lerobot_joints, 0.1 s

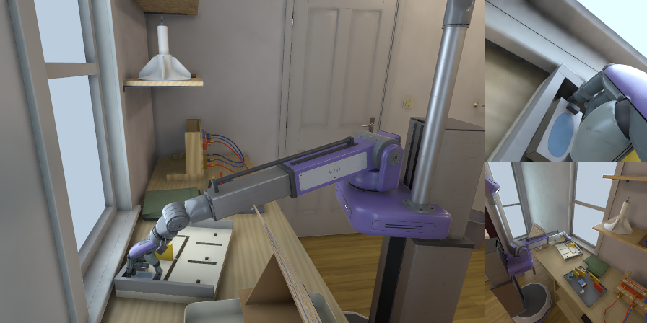R joints -26 79 230 -21 -47 36, 789 319 851, 0 0 -100, 100 -1 0, 48, tips 15 2 122, 15 92 122, 7 36 86, -8 31 78, -18 32 70. Torso joints 692. Base. Camera 424 1068 1471, 8 -95 -30, -100 -9 1
{"j1.pos": -25.8, "j2.pos": 78.7, "j3.pos": 230.2, "j4.pos": -21.4, "j5.pos": -46.9, "j6.pos": 36.5, "grip.pos": 51, "thumb_x.pos": 14.7, "thumb_y.pos": 1.6, "thumb_z.pos": 122.1, "index_x.pos": 14.9, "index_y.pos": 92.3, "index_z.pos": 121.6, "middle_x.pos": 6.7, "middle_y.pos": 36.2, "middle_z.pos": 86.3, "ring_x.pos": -8.2, "ring_y.pos": 30.9, "ring_z.pos": 77.8, "little_x.pos": -17.9, "little_y.pos": 32.0, "little_z.pos": 70.0, "t1.pos": 692.2, "forward.pos": 0.0, "left.pos": 0.0, "turn_left.pos": 0.0}

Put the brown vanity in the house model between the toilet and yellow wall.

{"j1.pos": -25.8, "j2.pos": 79.4, "j3.pos": 228.3, "j4.pos": -21.1, "j5.pos": -47.5, "j6.pos": 36.2, "grip.pos": 51, "thumb_x.pos": 14.8, "thumb_y.pos": 1.8, "thumb_z.pos": 122.1, "index_x.pos": 15.0, "index_y.pos": 93.2, "index_z.pos": 121.2, "middle_x.pos": 6.7, "middle_y.pos": 35.9, "middle_z.pos": 86.1, "ring_x.pos": -8.3, "ring_y.pos": 30.9, "ring_z.pos": 77.4, "little_x.pos": -18.1, "little_y.pos": 32.5, "little_z.pos": 70.0, "t1.pos": 692.2, "forward.pos": 0.0, "left.pos": -0.2, "turn_left.pos": 0.0}
